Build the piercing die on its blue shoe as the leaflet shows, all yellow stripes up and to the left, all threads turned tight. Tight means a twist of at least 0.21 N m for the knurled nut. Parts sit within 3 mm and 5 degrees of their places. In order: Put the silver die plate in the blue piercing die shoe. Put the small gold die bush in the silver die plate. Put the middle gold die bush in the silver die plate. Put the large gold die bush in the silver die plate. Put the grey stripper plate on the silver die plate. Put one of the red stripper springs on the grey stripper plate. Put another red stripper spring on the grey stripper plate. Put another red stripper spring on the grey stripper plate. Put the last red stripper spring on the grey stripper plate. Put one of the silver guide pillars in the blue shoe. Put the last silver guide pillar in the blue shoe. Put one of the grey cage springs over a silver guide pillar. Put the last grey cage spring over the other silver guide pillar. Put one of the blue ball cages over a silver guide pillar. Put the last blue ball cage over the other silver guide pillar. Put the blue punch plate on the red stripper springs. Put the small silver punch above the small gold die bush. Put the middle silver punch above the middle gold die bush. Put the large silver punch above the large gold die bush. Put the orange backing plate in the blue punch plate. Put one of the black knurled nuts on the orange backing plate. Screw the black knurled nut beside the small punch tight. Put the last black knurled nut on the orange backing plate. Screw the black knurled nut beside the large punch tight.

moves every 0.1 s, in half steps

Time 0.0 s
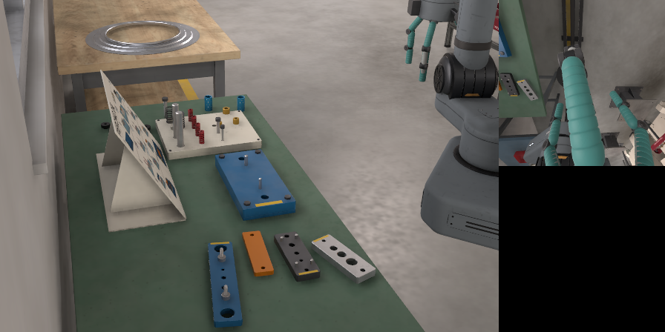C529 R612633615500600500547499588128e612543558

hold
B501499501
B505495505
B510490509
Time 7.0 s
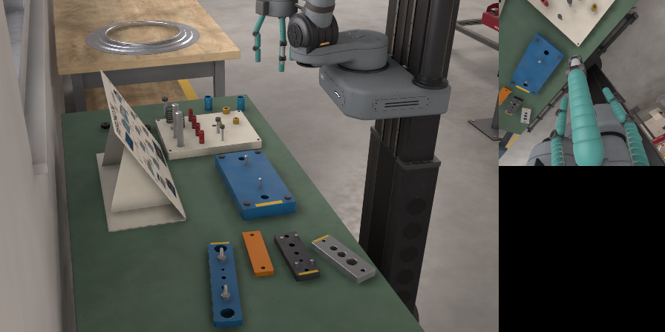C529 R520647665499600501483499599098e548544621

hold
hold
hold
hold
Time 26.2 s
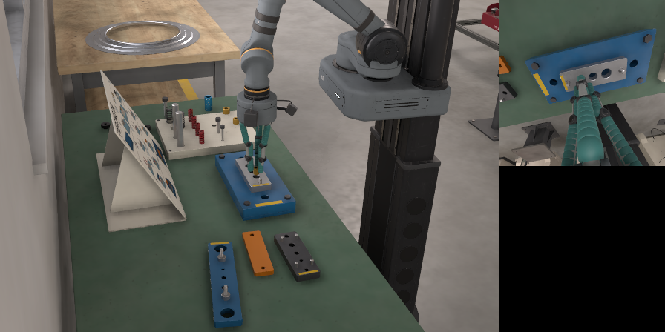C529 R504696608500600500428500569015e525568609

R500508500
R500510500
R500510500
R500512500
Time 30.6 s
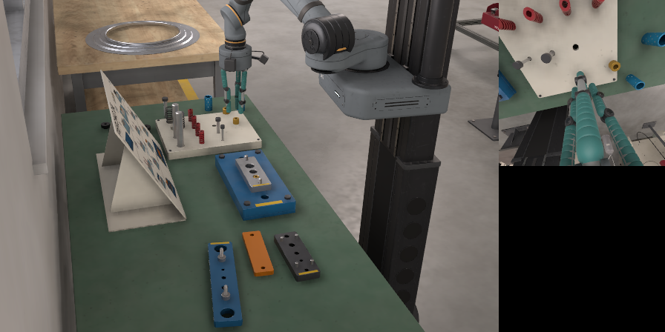C529 R490698706500600499428500569030e512579675

hold
R500514500
R500530500
R500536500
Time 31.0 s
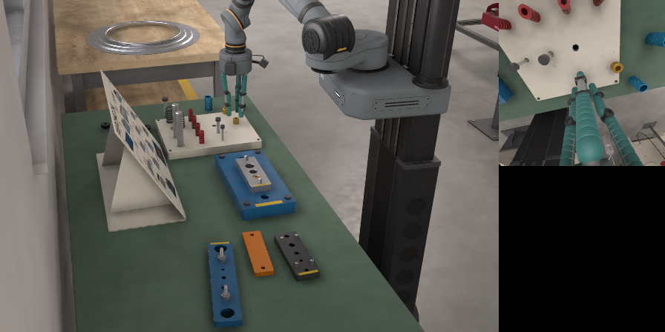C529 R490702706500600500428500569030e511582676

R500532500502500500486
R500520498
R500508500
hold
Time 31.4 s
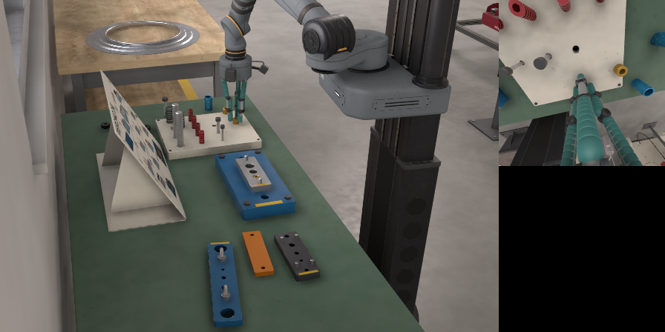C529 R490705706500600500428500569020e510585677

hold
R500500500500500500494
hold
hold
hold
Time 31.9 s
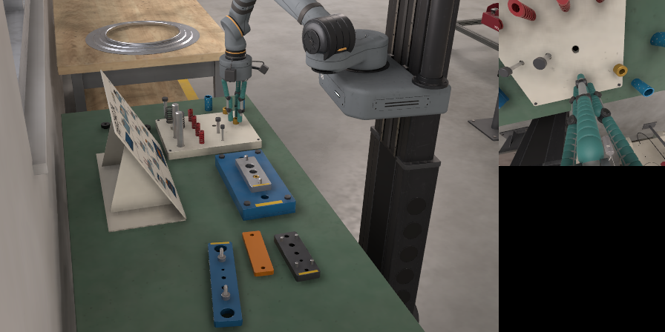C529 R490705706500600500428500569019e510585677

R500490500
R500476498
R503456488
R504442474
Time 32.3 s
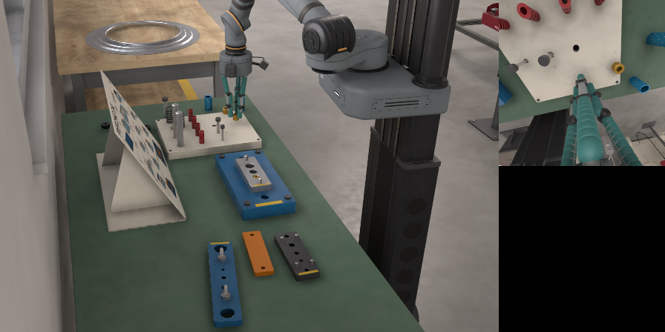C529 R490700705500600500428499569019e512581674

R508446448
R511462421
R515480405
R515492401
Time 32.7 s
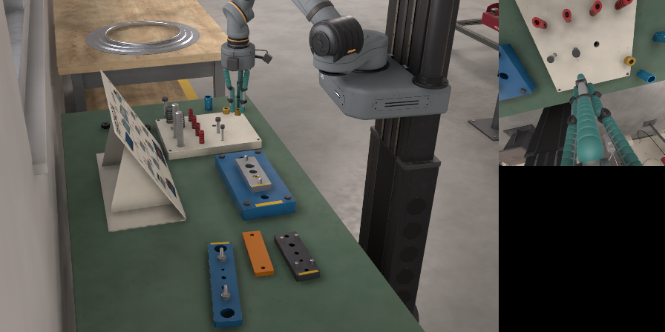C529 R492691690499600501428499569019e516571662

R515498399
R515500399
R515500399e516486437
R515500399e516488437
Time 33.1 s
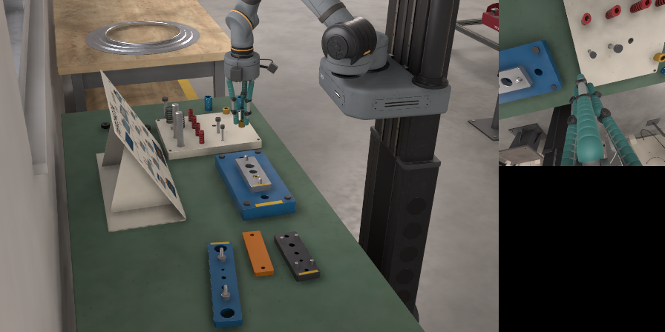C529 R495691667499600501428499569019e519567648

R517500399e512488439
R515500399e514490437
R515498399e518492435
R517498399
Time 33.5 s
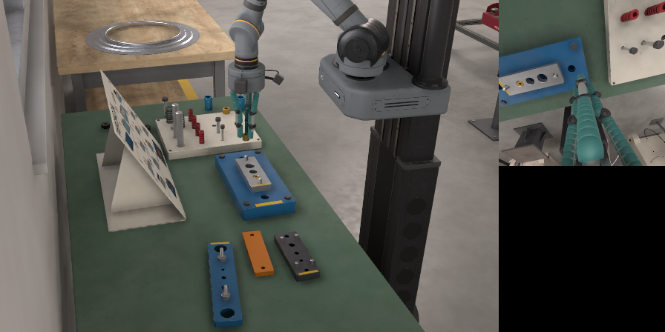C529 R498691645500600501428499569019e523565634

R515500401
R515502401
R515508403
R512516413
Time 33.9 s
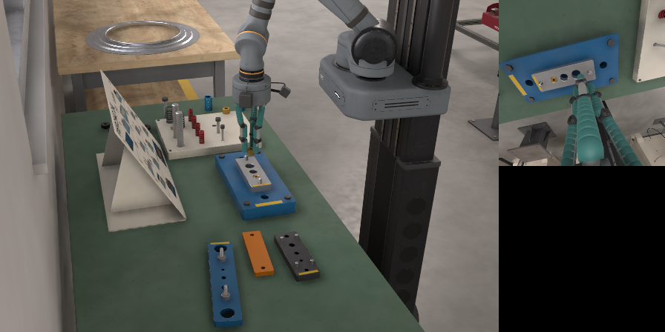C529 R501692623500600501428499569019e525564619

R508522440
R504524470
R501514490
hold
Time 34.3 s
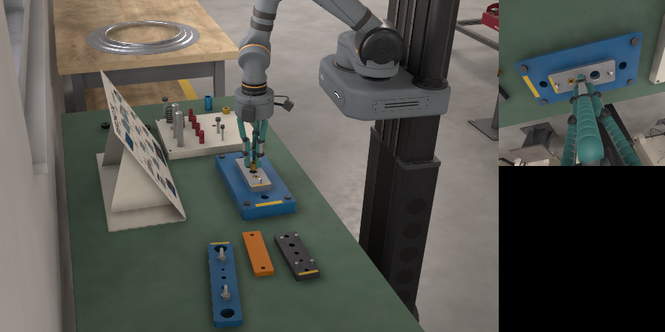C529 R503696614500600500428500569019e524567614

R500500500
hold
hold
R500504502
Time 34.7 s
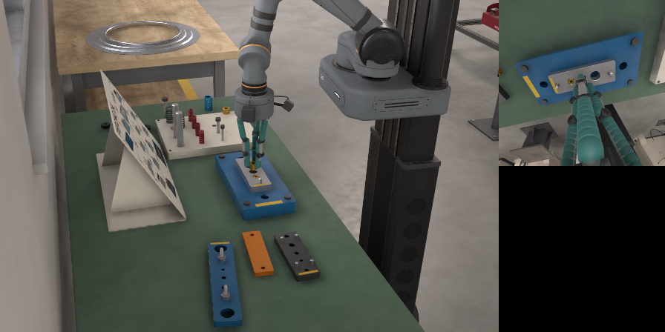C529 R503696614499600500428500569019e524567614

R500508502
R500510500
R500512500
R500512500
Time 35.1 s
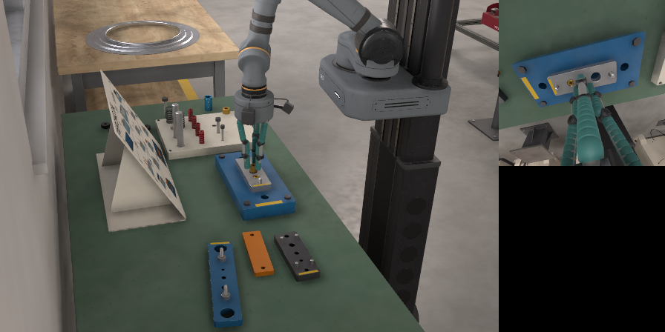C529 R503699614500600500428500569019e522569614

R500510500
R500510500
R500508500
R500504500
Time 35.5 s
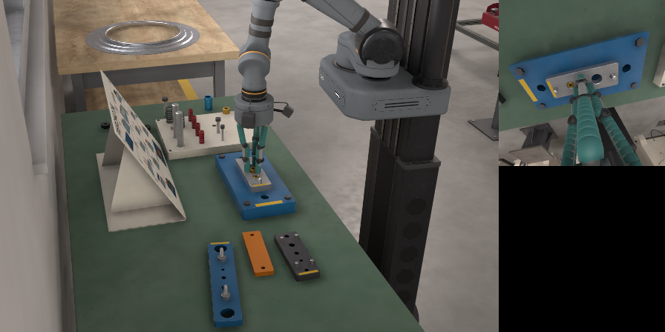C529 R503701614500600500428500569019e521571614

hold
hold
R500500500500500500510
R500500500500500500509
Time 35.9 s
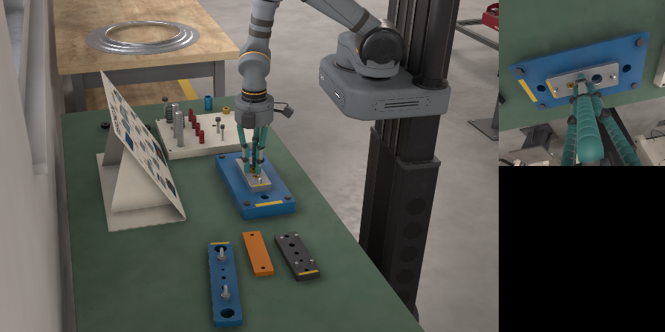C529 R503701614499600500428500569023e521571614

hold
hold
R500492500
R500478502
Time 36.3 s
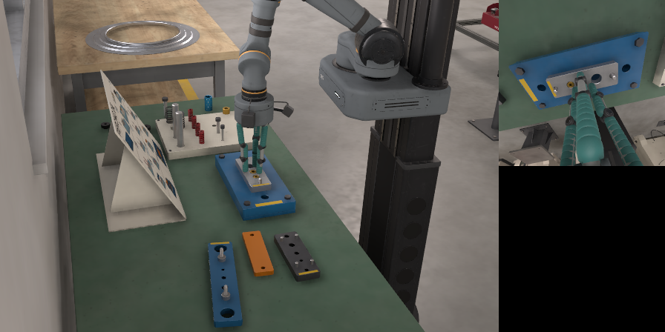C529 R503700615499600500428500569028e521571614

R497468522
R490464551
R483470577500500498506e507482551
R479484595
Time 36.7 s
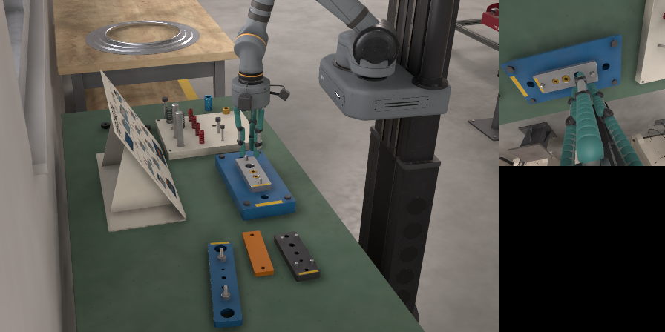C529 R500693627500600500428500569029e524565621

R481496601
R479500603
R479500603
R479500603
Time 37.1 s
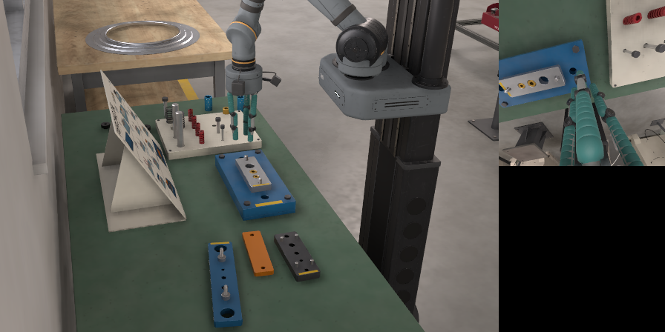C529 R496692650500600500428500569034e520566636

R481500603
R479500603
R479500601
R479502601e486522559
